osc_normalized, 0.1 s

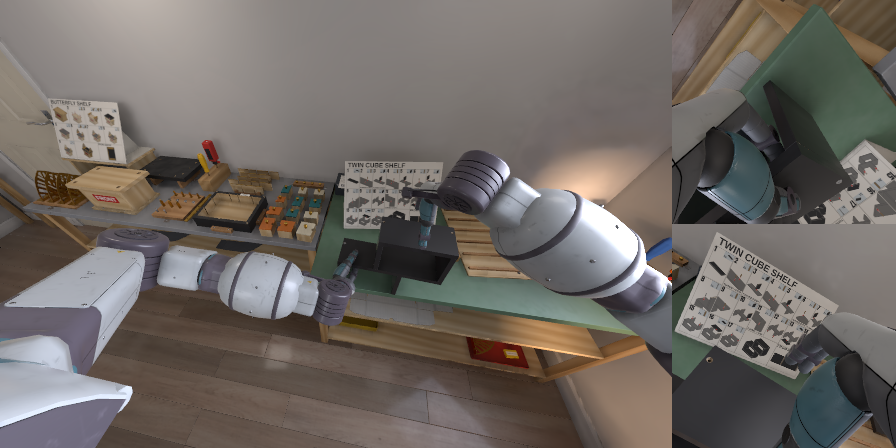R 605 -147 319, 4 -1 -100, 100 -6 4, 119, tips 22 -14 152, 30 130 153, 6 130 154. L 596 33 121, 97 -26 0, 0 0 100, 10, tips 20 -37 155, 30 -67 154, 6 -68 154. Base. Camera 130 14 755, 70 12 -71, 17 -99 0

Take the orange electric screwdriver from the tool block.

[0.000, 0.002, 0.005, 0.000, 0.000, 0.000, -1.00, 0.000, 0.000, 0.000, 0.000, 0.000, 0.000, 0.000, 0.000, 0.000, 0.000, 0.000, 0.000, 0.000, 0.000, 0.000, 1.00, 0.000, 0.000, 0.000, 0.000, 0.000, 0.000, 0.000, 0.000, 0.000, 0.000, 0.000, 0.000]
